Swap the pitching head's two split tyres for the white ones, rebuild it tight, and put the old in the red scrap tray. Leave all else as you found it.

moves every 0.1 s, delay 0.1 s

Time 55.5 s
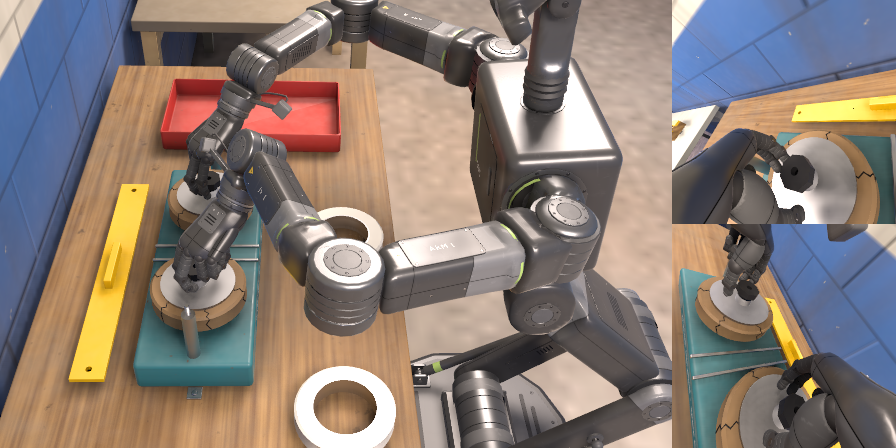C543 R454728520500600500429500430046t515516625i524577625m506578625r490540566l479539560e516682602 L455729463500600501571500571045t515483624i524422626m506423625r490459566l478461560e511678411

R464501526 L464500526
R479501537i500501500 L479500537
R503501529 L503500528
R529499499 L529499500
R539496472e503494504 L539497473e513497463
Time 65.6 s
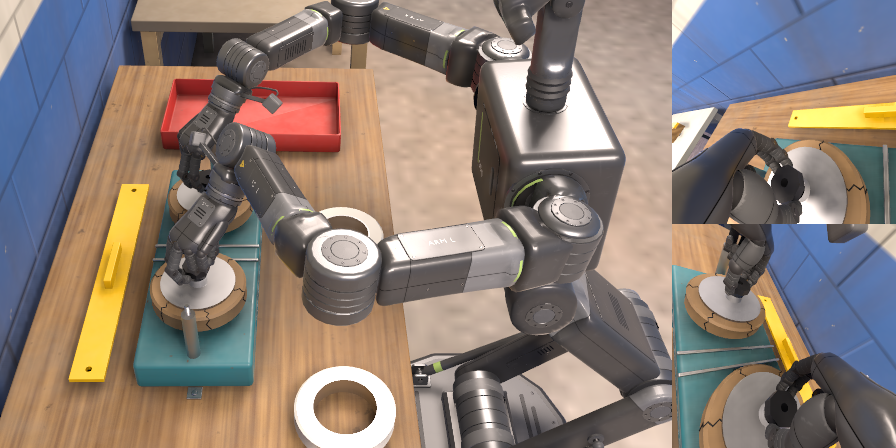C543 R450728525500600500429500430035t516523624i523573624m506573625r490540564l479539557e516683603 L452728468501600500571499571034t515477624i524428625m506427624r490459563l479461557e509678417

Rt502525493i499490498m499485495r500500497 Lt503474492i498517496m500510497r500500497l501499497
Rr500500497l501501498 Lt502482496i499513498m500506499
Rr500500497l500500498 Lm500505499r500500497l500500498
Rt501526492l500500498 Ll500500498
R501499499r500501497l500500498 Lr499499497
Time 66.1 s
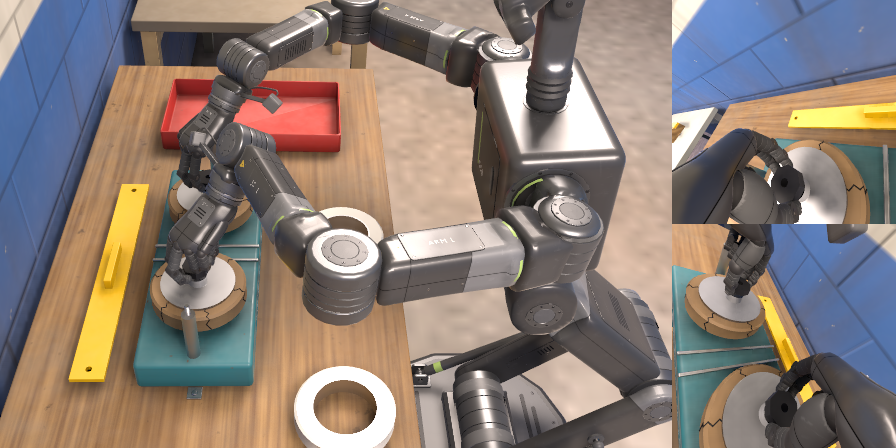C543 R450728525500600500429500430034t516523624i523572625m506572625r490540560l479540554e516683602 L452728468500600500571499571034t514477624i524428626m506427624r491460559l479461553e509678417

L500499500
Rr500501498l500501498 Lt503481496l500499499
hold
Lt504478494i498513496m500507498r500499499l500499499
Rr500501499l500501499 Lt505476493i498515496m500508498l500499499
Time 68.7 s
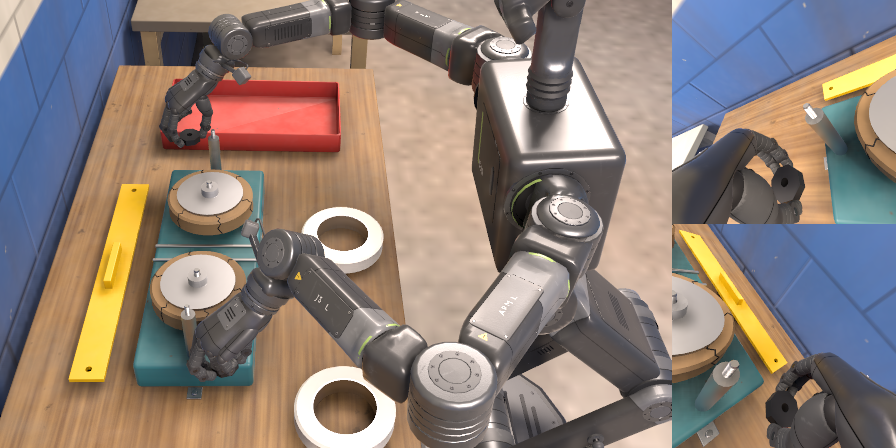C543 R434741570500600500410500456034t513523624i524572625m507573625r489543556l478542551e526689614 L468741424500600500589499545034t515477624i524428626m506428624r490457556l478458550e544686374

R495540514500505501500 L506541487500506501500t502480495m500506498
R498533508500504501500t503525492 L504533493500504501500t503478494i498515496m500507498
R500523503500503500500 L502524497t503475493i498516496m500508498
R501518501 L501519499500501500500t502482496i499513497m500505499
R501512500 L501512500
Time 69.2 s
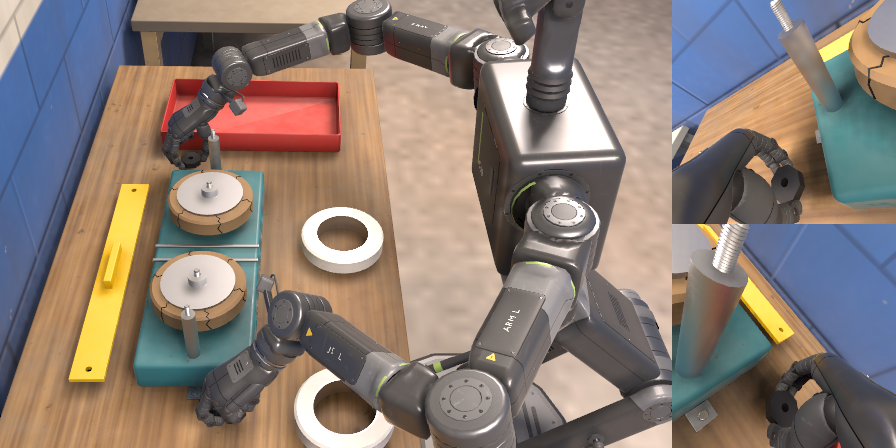C543 R432759575500600500407500462034t514523624i524572625m507573625r489543556l478542551e526696613 L470759419500600500592500539034t515477624i524428626m506428624r490457556l478458550e547691373

R501506500501500501500 L501506501i498513497
Rt501513497i499495499m499492498 Lt501490498i499506499m500502499
R501500500500501500500t499500500i500500501m500499500 L501502500500501500500t501500500i500499500m500501500
R500500500t500499500i500501500m500501500 Lt501501500m500499500
R500500500500500500500t500499500i500502500m500502500 Lt501502500i500498500m500499500
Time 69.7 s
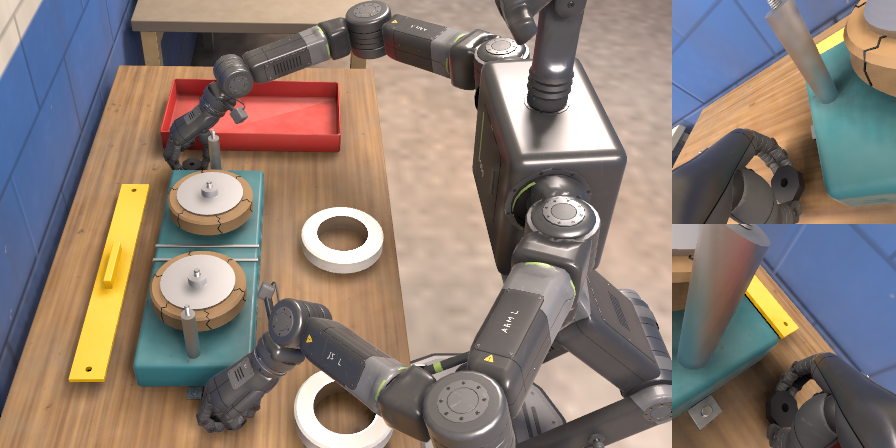C543 R432761575500600500407500463037t513521624i524573625m507574625r489543556l478542551e525697612 L470761419500600500593500538036t514478624i524427626m506427625r490457556l478458550e547692373

Rt500499500i500502500m500502500 L502502500500499499500t500502500i500498500m500498500
Rt500498500i500503500m500503500 Lt500503500i500497500m500497500
Rt501491500i500508500m500508500r500500503l500499503 Lt501511500i500491500m500492500r500501504l500502503
Rt501489500i500507500m500509500r500499503 Lt501511500i500490500r500501503l500501503
Rt501489500i500503500m500507500r500498507l501498506 Lt501511500i500490500m500496500r500502506l501502505
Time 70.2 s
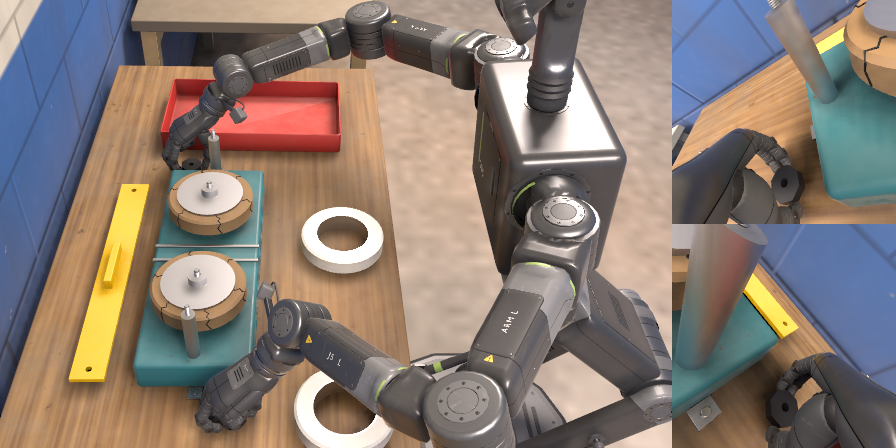C543 R432761575500600500407500463048t514516624i524579625m507580625r490542557l478541552e525697612 L470761419500600501592500538047t515484624i524423625m506420625r490458558l478459552e546692373

Rt501493500m499504500r500499504l501499503 Li500492500m500498501r500501504l501501503
R501497500t501503500i500497500m499499500r500499506l501499505 L501500499t500497501i500500501m500502501r500501506l501501506
R501487500t500507500i500495500m500496500 L501490499t500493501i500504501m500504501
R501474499 L501476500i500505500m500504500
R502459494t500505500m500495500 L499459504t500495500i500505500m500504500r500500501
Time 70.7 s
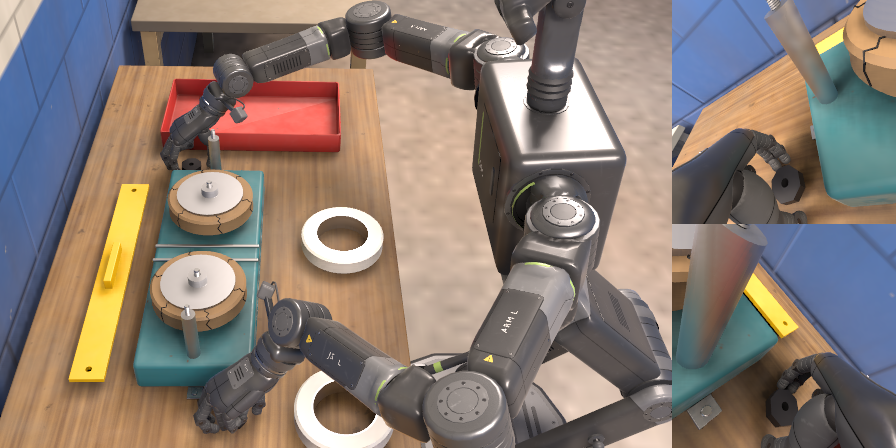C543 R432759575500600500407500463051t515514624i524577625m506582625r490540565l479539559e526695613 L470759419500600500592500538050t515486625i524420626m506421625r490460565l479461559e547691372

R505450489m500495500 L498449509t500496499i500503499e496481501
R507447483t500504500i500498500m500498500e500476502 L496445514t501485497i499508499m500508498r500500498l500500498e490479505
R509448479t501515498i499492499m500494499r500500498l500500498e498476500 L494445518t500497500i500502500m500502500r499500500l500500499e486479508
R509448477t500502500i500499500m500499500r501500500l501500500e497477498 L493446520t499503500i500499500m500498500r500500501l500500501e484481510
R509448476t499496501i500503501r500500501e496479496 L492446521t499507501m500496501l500500501e482480512
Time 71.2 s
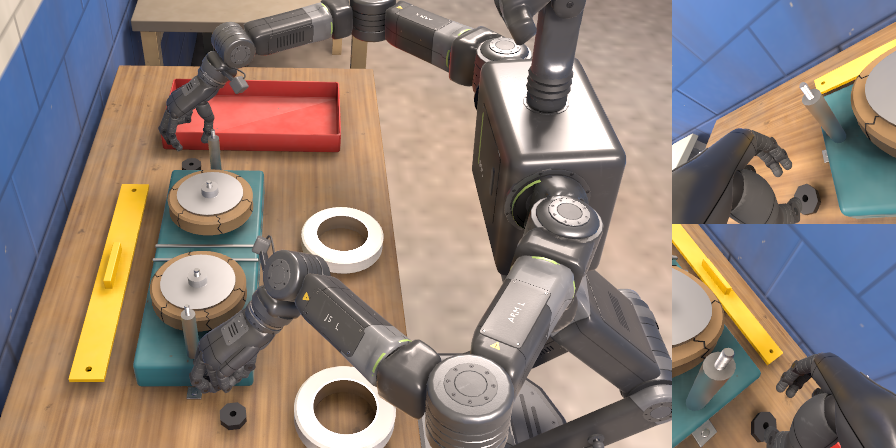C543 R435735568499600500407500463033t516525623i523571625m506575624r490540565l478539558e526685614 L468735425500600500592500538034t516477624i523427625m506427625r490460565l479461559e543681375

R510448475l500500501e495479494 L492447522i500498500e481479514
R511449472e494479492 L490450527e477478519
R514461464t500499500e491483489 L487463536
R517475456e490485487 L483478545
R519493449 L481495552
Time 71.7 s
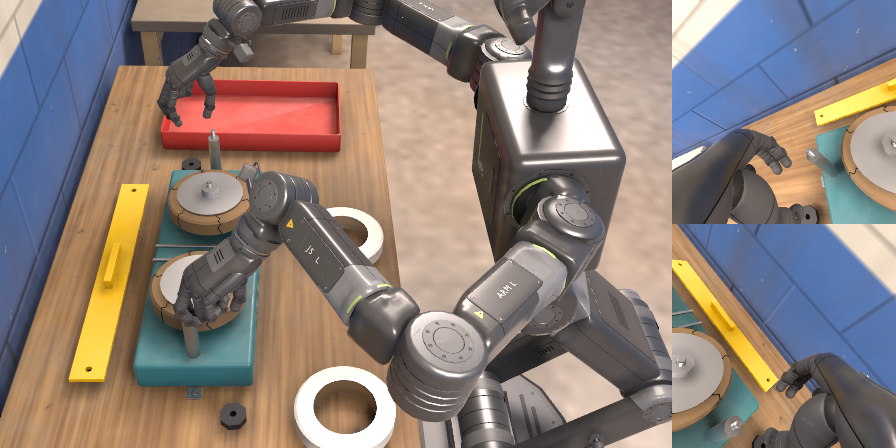C543 R440714554499600500407499463043t515518625i523576626m506576625r490540566l478539559e523676610 L463713439501600500592499538043t515482624i524424625m506424625r490460566l478461560e530672386

R519504449 L481506552
R520516449 L482516551
R518521453 L483521547500500501500
R515525462 L487525538e479508532
R510526474 L491527526
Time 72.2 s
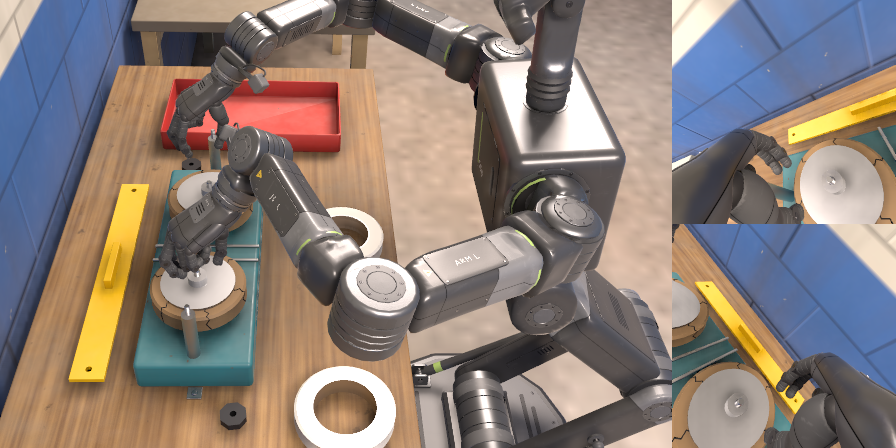C543 R448719530500600500407500463042t515518624i523576626m506576625r490540566l478539559e517677602 L453719463501600500592499538043t515482624i524424625m506424625r490460566l478461560e515674405

R506525486 L496525513
R504523494e497508497 L499523505
R501520499 L501520500
R501518500t500503500i500496500m500498501 L501518500t500496500i500502500m500503500
R501512500t500505500i500494500m500496501 L501512499500501500500t500494500i500504500m500505500
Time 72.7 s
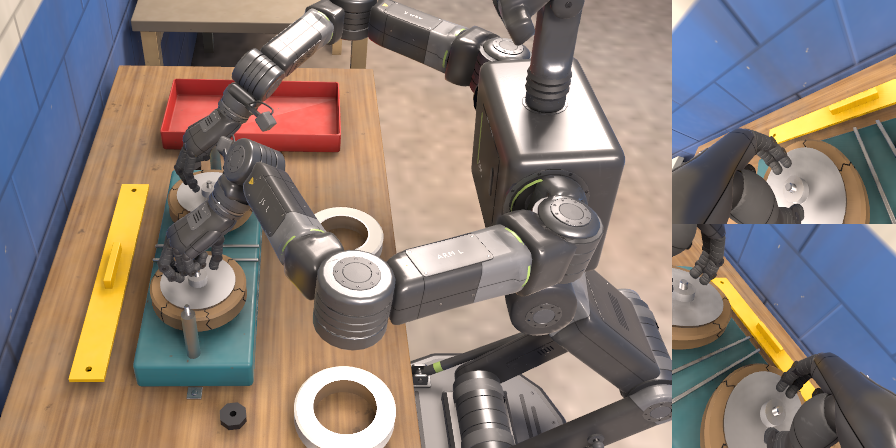C543 R450730524500600500407500463042t515518624i523576626m506576625r490540566l478539559e515681601 L451731468500600500592500538042t515482624i524424625m506424625r490460566l478461560e513680408

R501504500500501500500t500505500i500494500m500495500 Li500504500m500505500
Rt500505500i500494500m500494500 Lt500495500i500504500m500505500
R501499500500500500500t500504500i500494500m500494500 Lt500496500i500504500m500505500
Rt500504500i500494500m500494500 Lt500496500i500504500m500505500
R501499500t500504500i500499500m500500499 L501499500t500495500i500504500m500505500
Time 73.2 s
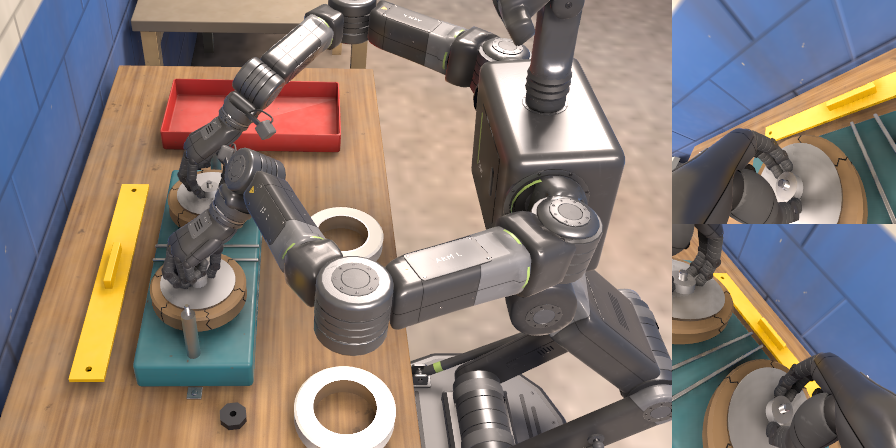C543 R450733524500600500407500463027t515525625i524567626m506568626r490540566l478539559e515682601 L451733468500600500593500537028t515475625i524431625m506433625r490460566l478461560e513680407

Rt500505499i500496499m500496499 Lt500500499i500504500m501500500
Rt501515496i499490497m500491497r500500498l501500498 Li500504500
Rt502525491i498485495m499486495r500500497 Lt500493499i500502500m500504499
Rt503527490i498485495m499485494l501501497 Lt501481496i499506498m499509497r500500497l501500498
Rt503528490i497485495m499484494r500500497 Lt502477494i499508497m499511496
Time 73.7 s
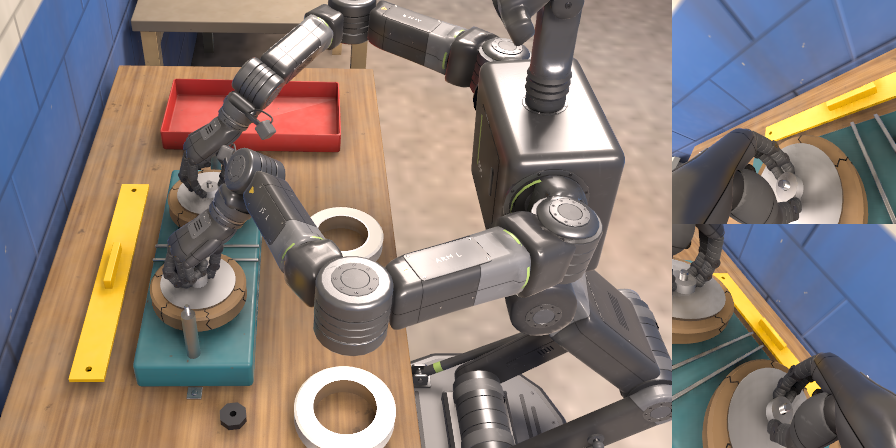C543 R450733524500600500407500463022t515528624i524563625m506567625r490540564l479539557e515682601 L451733468500600500593500537024t515474624i524434625m506434626r490460565l479461559e513680407

Rt503527490r500500497l501500498 Lr500500497l501500497
Rr500500497l500500498 Li499508498m500512496r500500497
R501498501r500500497l500500498 Lt502479494i498509498r500500497l501500498
Lt502478493m500512495r500500497l500500498
Rr500501497l500501498 Lr500500497l500500498
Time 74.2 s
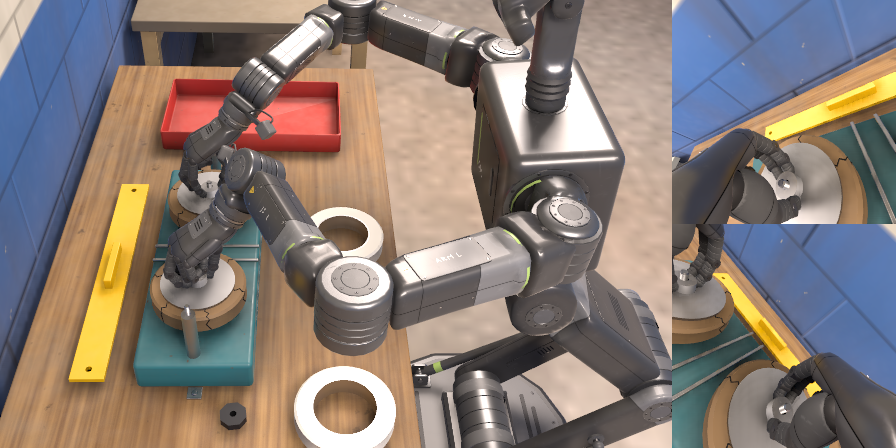C543 R450733524500600500407500463022t516528624i523564625m505566626r490540559l479540554e515682601 L451733468500600500593500537023t515473624i524435625m506434626r490460561l479461555e513680407

R501498501 Lt502477493i499509497l500500498
Lr500499497l500499498
Rt500527490i498485495r500501499l500501498 Lt501479494i499508498m499511496l500499498
R501494501 L501495500
R501486501 L501487500r499499499l500499499
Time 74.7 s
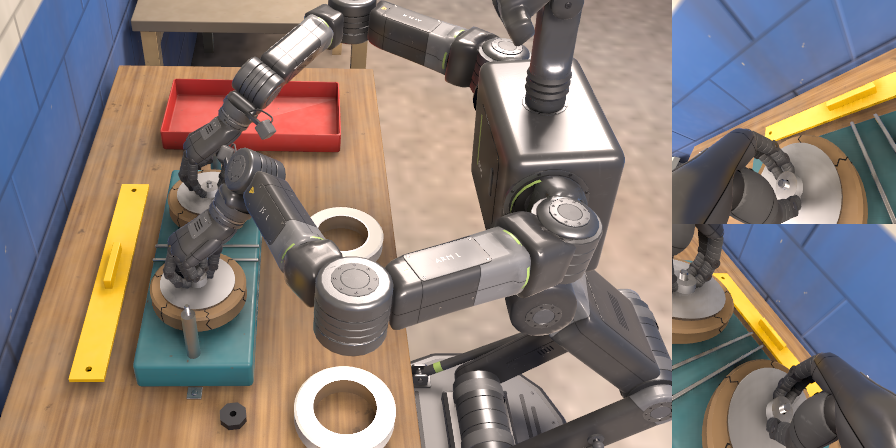C543 R450733525500600500407500463022t517529624i524564625m505566626r490542557l478542551e515681601 L451733468501600500593499537023t515472624i524434625m506434626r491459557l479460552e513680407

R501478501r500501499 L501479500
R501473501500500500500 L501475500t502477493i498510497m500513495r499499499l500499499
R501473500 L501475500t502474491i498511496m500514494r500498499e501487501
R502474500 L501476500t502472489i498513495m500516493e501488501
R507477504500498500500t499527490r499501500 L506477500i498512496e502489499
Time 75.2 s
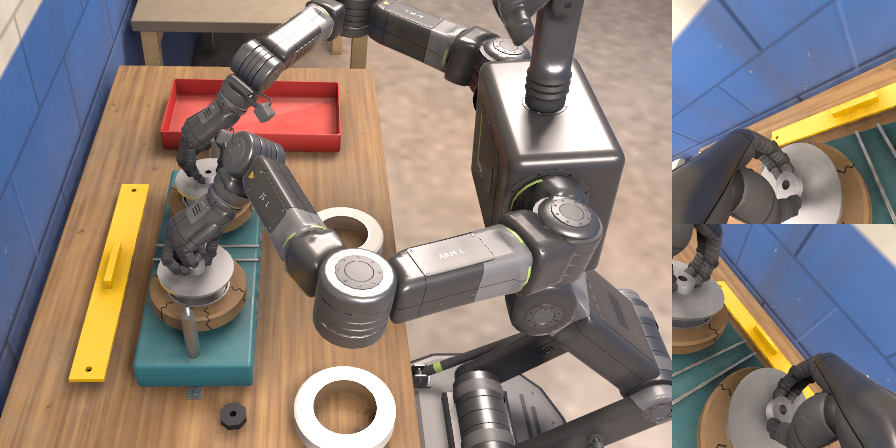C543 R450722525500600500407500463021t516528624i524563625m505566626r490542556l478542551e516677601 L451723468500600500593500537022t516472624i523435625m506434626r490457556l478458551e514675408

R517482513500496500500 L514479500e504490495
R529489523500494500500 L527485499t502472490e506492491
R540498530500493500500 L541495500e508495487
R545507534500492500500 L552505500500499500500
R546514535500492500500 L555510500
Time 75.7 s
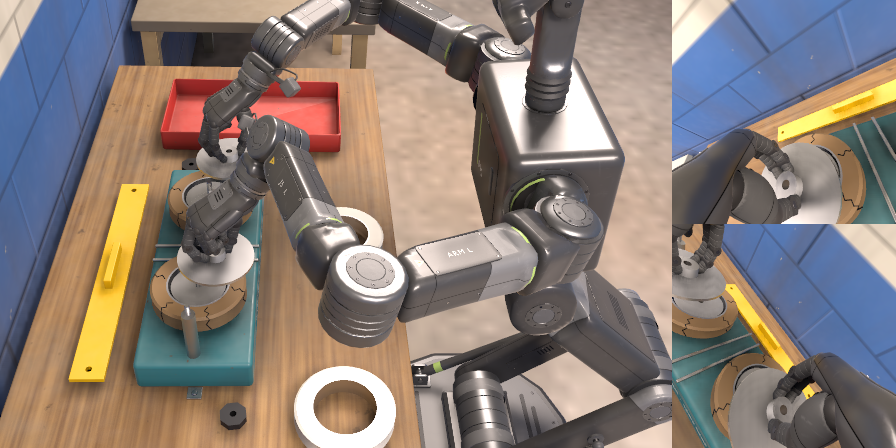C543 R464719536500600500411500454021t515528624i524563625m505567626r489543556l478542551e527677614 L465718468500600500593500538022t516472624i523435625m507434626r490457556l478458551e517672403

R544519535500492500500 L554515499
R542523533500493499500e545509532 L551520499
R541527531500493499500 L546528499
R539529529500493499500 L539536499
R537536528500493500500 L531544499e498522500
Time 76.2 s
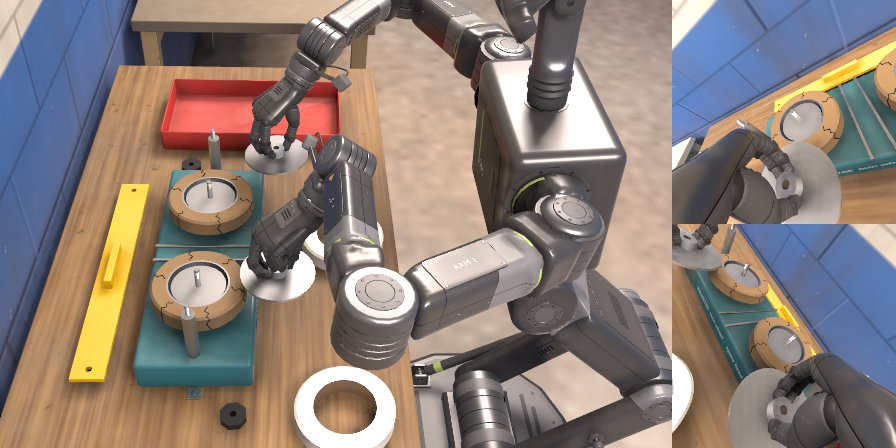C543 R484731552500600500417500444021t514528624i524563625m505567626r489543556l478542551e549682630 L489730468500600500592500538022t516472624i523435625m507434626r490457556l478458551e519678398

R533539526500493500500 L524547500e497525502
R529542522500493500500 L519547500e497526503
R524541517500493499500 L516544500e498525503
R517536511501494499500 L511536499
R509530506501496500500 L506528499t501473490i499512496
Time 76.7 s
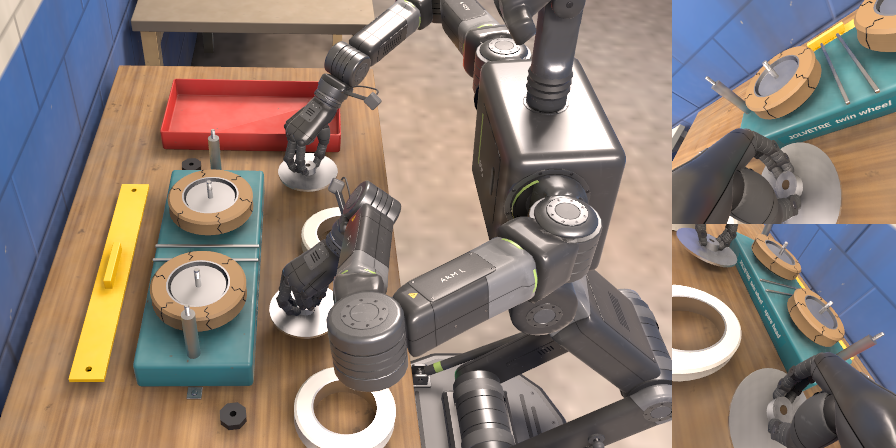C543 R497751562500600500424500434021t514528624i524563625m505567626r489543556l478542551e565687636 L498752468500600500592500538022t516472624i523435625m507434626r490457556l478458551e518690400

R504523502500498500500 L502521499
R501518500 L501517499
R500512499 L501511499
hold
R501500499t500514496i499493498m501492497 L501501499t500486496i499506498m499508497
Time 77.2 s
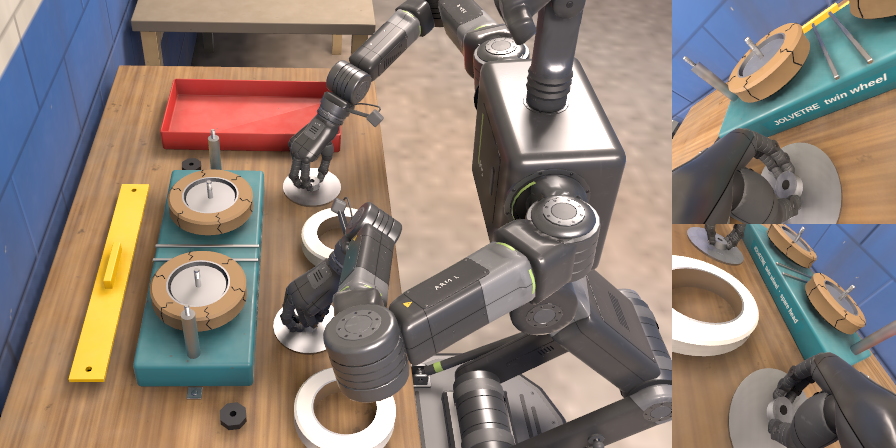C543 R498759563500600500426500433021t514528624i524563625m505567626r489543556l478542551e565689635 L498760468500600500592500538022t516472624i524435625m507434625r490457556l478458551e518695400

Rt500501500i500501500m500500501 Lt500499500i500500501m500500501
Rt500499500m500501500 Lt500501500i500499500m500499500
R500500499t500499500i500502500m499502500 Lt500501500i500498500m501498500
Rt500499500i500502500 Lt500501500i500498500m500498500
Rt500498500i500503500m500502500 Lt500502500i500497500m500497500
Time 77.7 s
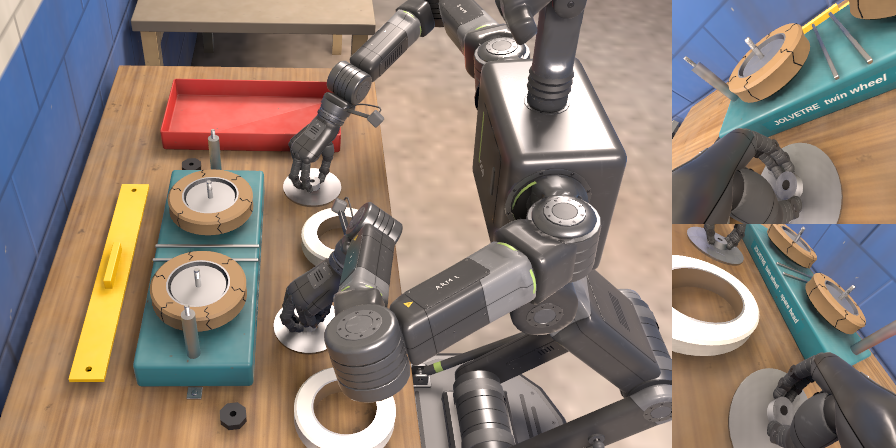C543 R498759563500600500426500433027t514525624i524565625m505569626r489543556l478542551e565689635 L498760468500600500592500538026t516474624i524433625m507432625r490457556l478458551e518695400

Rt501492500i500509500m501508500r500498503l500499503 Lt500509500i500492500m500491500r500502504l500501503
Ri500510500m501511499r500499503 Lt500511500i500492500m500489500
Ri500507500m501510499r501498506l501498506 Lt499511500i499495500m500491500r500502507l501502506
Rm501505499l501499503 Lt499508500m500494500l500501503
Rm500498500r500500504l500501503 Lr500500503l500500503
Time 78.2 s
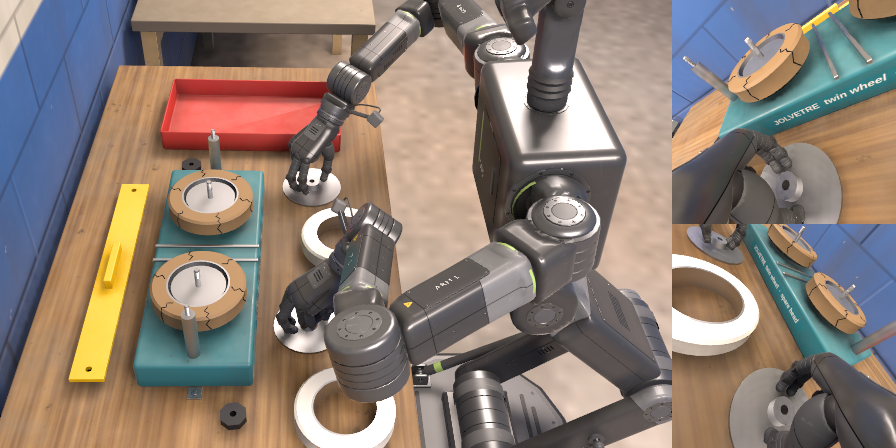C543 R498760563500600500426500433045t515518624i524576626m506580625r490541562l478540556e565689635 L498760468500600500592500538047t515486624i524425625m506421625r490460563l478460557e518695400

Rm500496500r500500502l500500502 Lt500501499i500499500m500498500r500500502l500500502
R500499498r500500502 Lt500492500i500502500m500502500r500500502l501501502
Rr500500502 Lt501481498i499507499m500507499r500500499l501500500
Rr500500502l501500501 Lt502473495i499512498m499512498r500500497l501499497
Lt502476494m499512497
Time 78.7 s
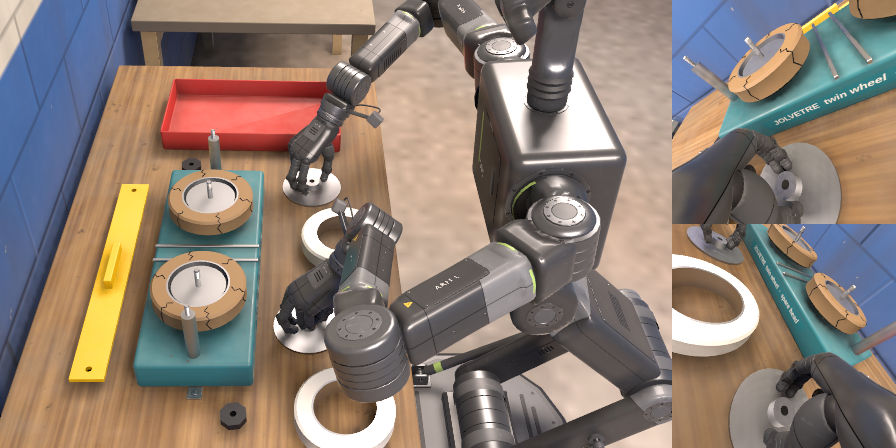C543 R498760562500600500426500433044t515517624i524576626m506576625r490541566l478540558e564689635 L498760468500600500592500538027t516472623i523431624m506427624r490459563l479460557e518695400

Lt501489497i500507499m500507499r500500497
R500497499t500498500i500503500m500502500l500499501 L500498499t500495499i500505500m500503500l500500499
R500486499 L500487499t500498500i500502500m500501500r500500501l500500501
R500474497499500502500 L500475498500501500500t500500499i499499500m500499500
R497466487496500507500 L498464495501506502500t500501499i499498499m500498499e506475489
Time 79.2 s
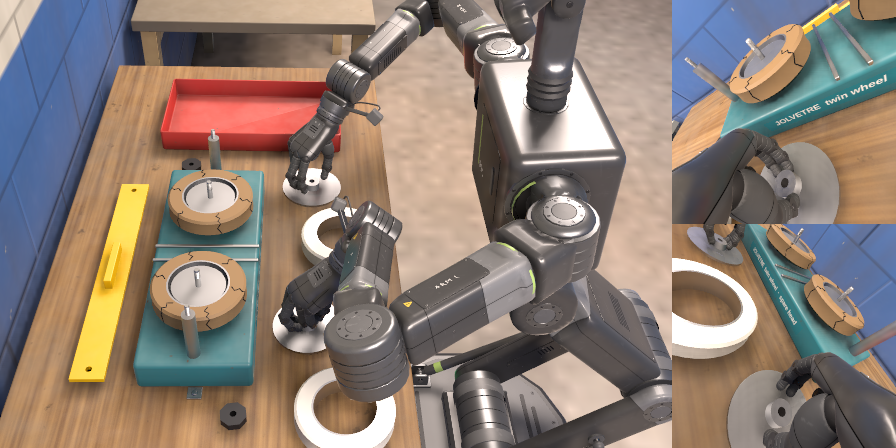C543 R497755562500600499426499433047t515516624i524578626m506578625r490541566l479539560e566688636 L498756468500600500593500538025t515471623i523431625m506430624r490459562l479460556e518693400

R494467474492501511500 L496462490501512503500t500503500i500497500m500497500
R489471459489502514500 L490467480502517504500t500510502i501493501m500493501r500500502l500500501
R487477450488502515500 L484475471502519505500t500511502i501493501l500501502
R485482447488502515500 L480481465502519505500t500509501r500500502l500501502
R485483446488501515500e464514487 L479484464502520505500i500497500r500500502
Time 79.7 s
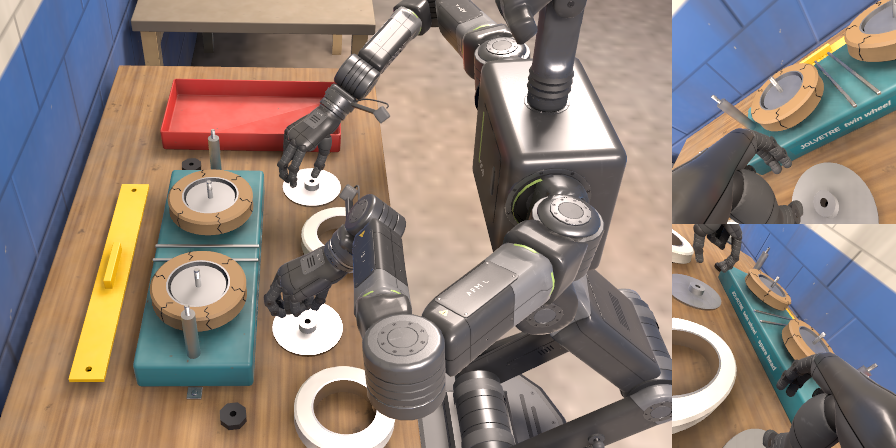C543 R491742543478596484427472437048t515516624i524579626m506578625r490541566l479539560e558690633 L492742458494600503599505513043t515482624i524423625m506423625r490459564l478461558e533683382

R485483447488502515500 L484489463502520505500t500503500m500499501l501500501
R485482447487502515500 L491495461501521505500
R485482448487502515500 L503499460501520505500
R485482448488502515500 L512502460502520505500
R484483447488502515500 L518504460502520505500
